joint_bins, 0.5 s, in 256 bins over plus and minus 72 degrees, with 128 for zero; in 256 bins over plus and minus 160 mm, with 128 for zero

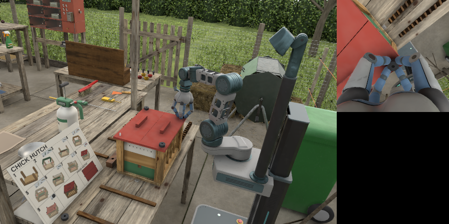R joints -27 59 -16 121 -1 76 144, 419 -54 260, 0 0 -100, -100 -9 0, 23, tips 0 -21 156, 22 0 156, 0 21 156, -20 0 157. Torso joints 585. Base. Camera 102 1245 950, 26 -85 -45, -94 -33 8

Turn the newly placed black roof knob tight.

129 126 128 128 128 128 121 57 128 103 139 163 128 147 128 162 147 91 128 148 128 128 128 128
